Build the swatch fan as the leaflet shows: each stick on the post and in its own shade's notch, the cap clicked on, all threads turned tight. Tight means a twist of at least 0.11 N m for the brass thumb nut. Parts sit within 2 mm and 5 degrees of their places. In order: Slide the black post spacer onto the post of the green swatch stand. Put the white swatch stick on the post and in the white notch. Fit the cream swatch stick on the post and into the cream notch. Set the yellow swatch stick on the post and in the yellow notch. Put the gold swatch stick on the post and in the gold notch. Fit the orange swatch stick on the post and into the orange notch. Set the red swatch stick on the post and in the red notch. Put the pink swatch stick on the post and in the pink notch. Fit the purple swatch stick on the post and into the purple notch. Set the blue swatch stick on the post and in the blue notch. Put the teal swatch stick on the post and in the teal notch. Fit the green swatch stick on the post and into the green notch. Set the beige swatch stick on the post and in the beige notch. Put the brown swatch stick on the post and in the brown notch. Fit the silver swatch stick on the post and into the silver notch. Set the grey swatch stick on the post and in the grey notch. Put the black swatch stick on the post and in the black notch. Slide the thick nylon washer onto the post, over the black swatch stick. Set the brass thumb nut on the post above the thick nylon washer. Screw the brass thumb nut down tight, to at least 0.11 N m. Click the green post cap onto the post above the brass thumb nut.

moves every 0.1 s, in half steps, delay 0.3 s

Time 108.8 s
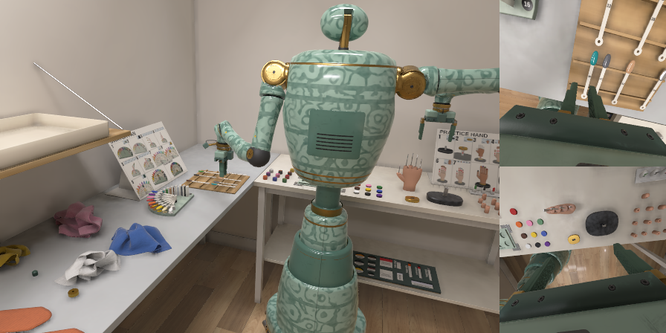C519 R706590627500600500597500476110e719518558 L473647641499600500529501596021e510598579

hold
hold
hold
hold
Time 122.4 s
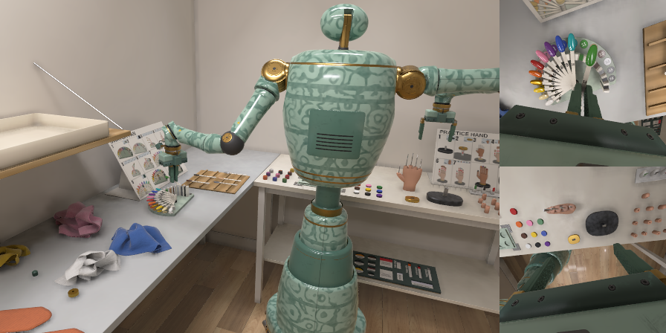C519 R706590627500600500597500476110e719518558 L419639602500600500575500567007e483582567

L493510501
L500514500
L500518500
L500528500
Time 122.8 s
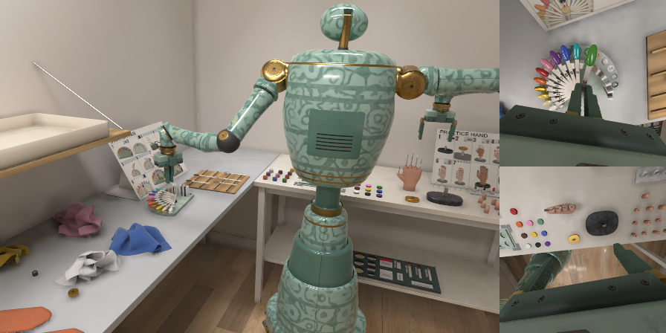C519 R706590627500600500597500476110e719518558 L416640602500600500575500567007e480581570

L500538500
L500538500
L500530500500500500514
hold
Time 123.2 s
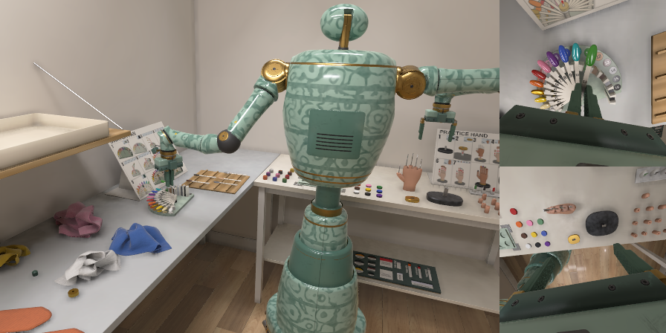C519 R706590627500600500597500476110e719518558 L416646602500600500575500567007e480582571

hold
hold
hold
L498500499
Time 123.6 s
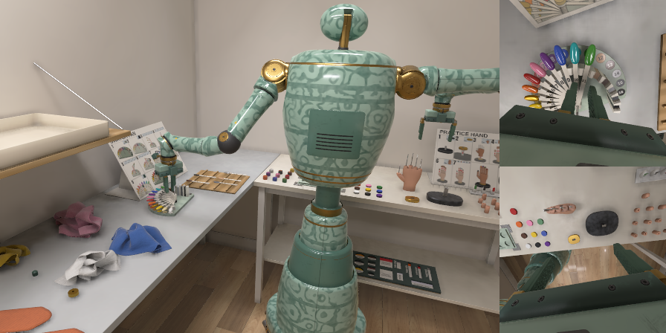C519 R706590627500600500597500476110e719518558 L416650602500600500575500566021e480583572

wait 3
L500486500
L504472502
L512454508500498500500e509502491
L526444521500494500500
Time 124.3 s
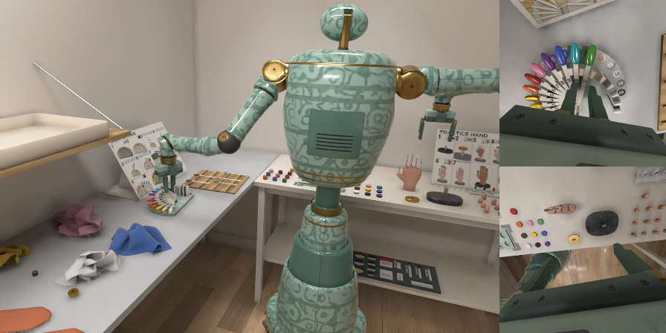C519 R706590627500600500597500476110e719518558 L416650602500600500575500566021e480583572

L549448545501488498500
L572462567501484498500
L589482582501480498500
L596494587501478498500e538532522
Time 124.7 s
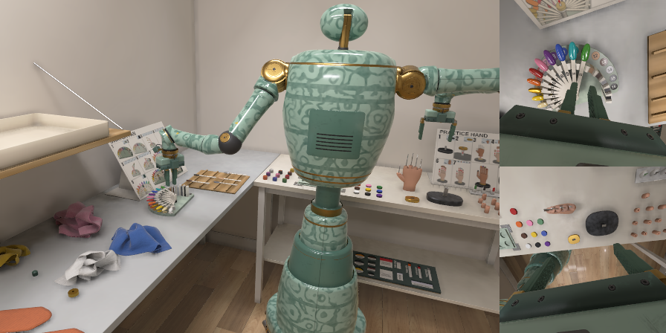C519 R706590627500600500597500476110e719518558 L419640605499600500573500569021e483584570

L599500591501476498500e537534533
L599502591501476498500e535532539
L599502591501476498500e532530544
L599502591501476498500e534530549
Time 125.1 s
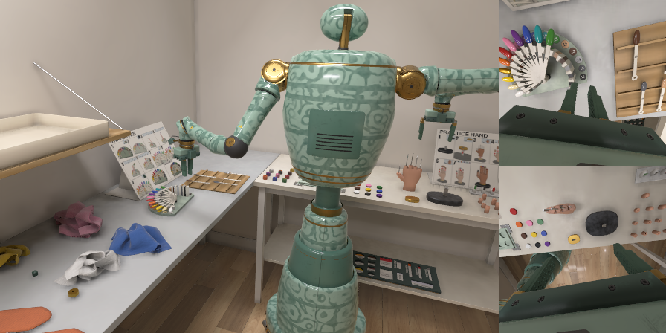C519 R706590627500600500597500476110e719518558 L438636622499600500562500579021e491590574

L599504591501478498500e537528557
L595510589501478498500e542526562
L591522587501478498500
L586536580501478498500
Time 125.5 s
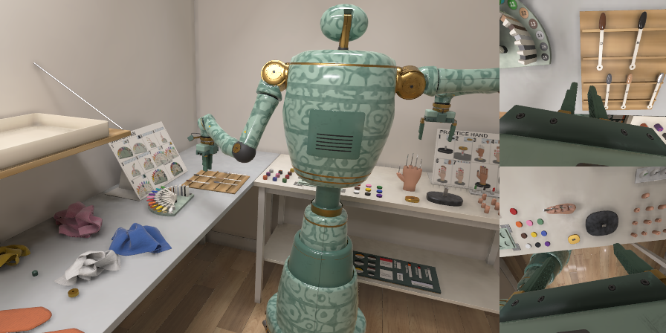C519 R706590627500600500597500476110e719518558 L461636643499600500546501589021e498596583

L566552562501484498500
L543562540501490498500
L518552517
L505536504
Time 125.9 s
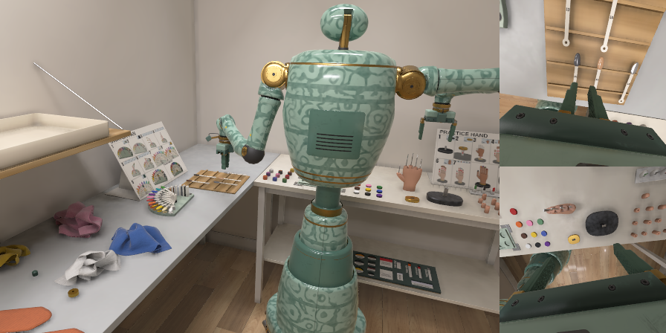C519 R706590627500600500597500476110e719518558 L477642659500600500533501594021e507600595

L498518499
hold
hold
L501500498
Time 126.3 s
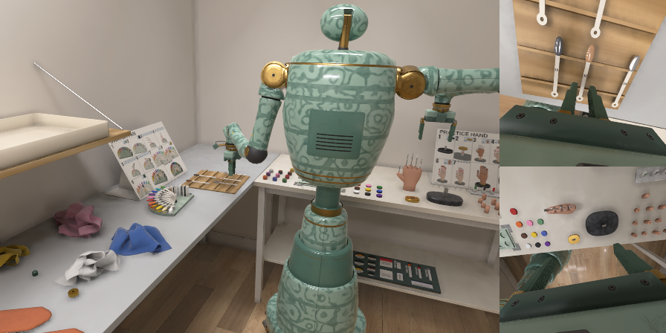C519 R706590627500600500597500476110e719518558 L481652663500600499531501595021e507600595

hold
L500500500
hold
hold
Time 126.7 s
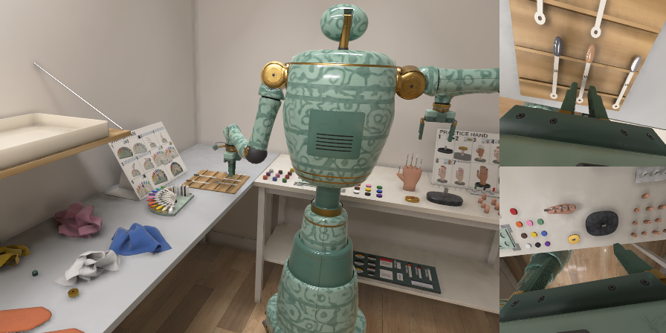C519 R706590627500600500597500476110e719518558 L481652662500600500531500595021e507600595

L500512500500498500500
L501524503
L501530503
L499526502
L500516500
L500506500502498501486
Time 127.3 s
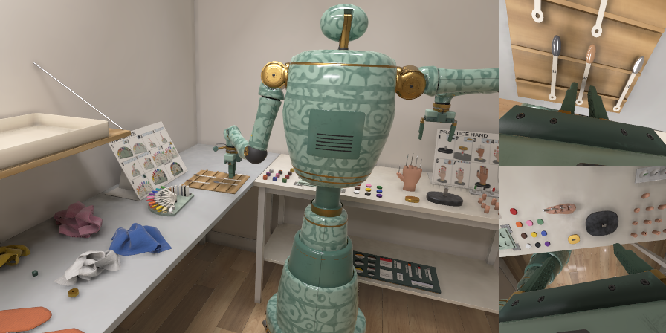C519 R706590627500600500597500476110e719518558 L481655663500600500530500595021e506600595

hold
hold
L498498499500500500497
hold
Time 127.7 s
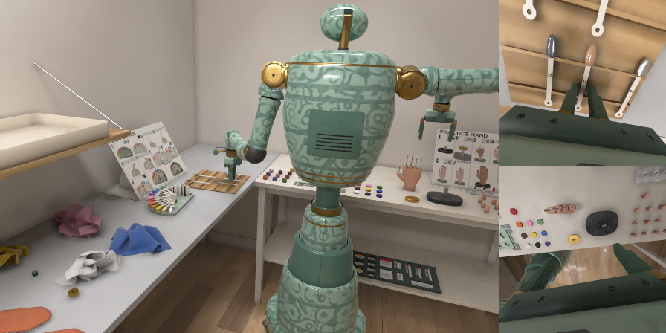C519 R706590627500600500597500476110e719518558 L481658663500600500529500596008e506600595

hold
hold
hold
hold
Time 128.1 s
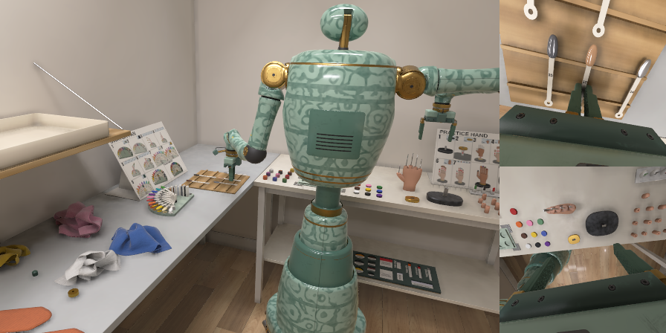C519 R706590627500600500597500476110e719518558 L481658663500600500529500596007e506600595

L500488500
L500472500
L497448496500502500500
L490428489500504500500
L475418473500510500500
L458424454498518499500e481494480
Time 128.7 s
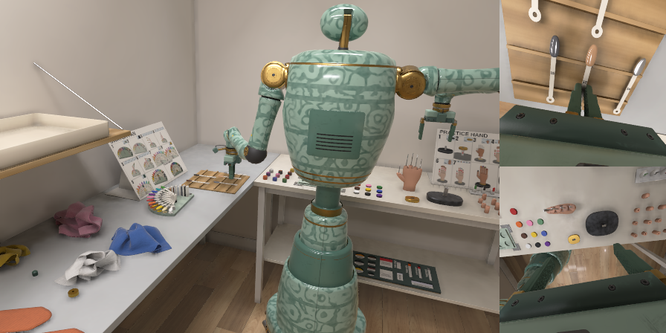C519 R706590627500600500597500476110e719518558 L481653663500600500530500595007e507600595

L438446431498526499500e461486457
L420468416497532501500e452480438
L411486407497534501500e454474429
L411496407500534500500e459470432
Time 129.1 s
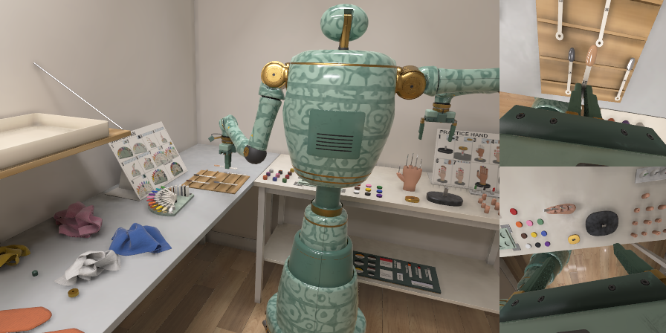C519 R706590627500600500597500476110e719518558 L472638654500600501541499591007e504599591

L412498405500536500500e466468435
L412498405499536502500e469468443
L411498407499536502500e472468451
L413500408499534502500e473470459
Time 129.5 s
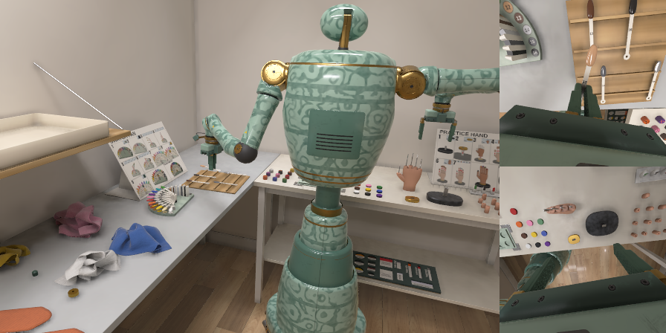C519 R706590627500600500597500476110e719518558 L451636632501600501565499576007e495593576

L415500409499534502500e473470467
L419502413497532501500e473472474
L432504428497528501500e477478483
L448506447499522502500
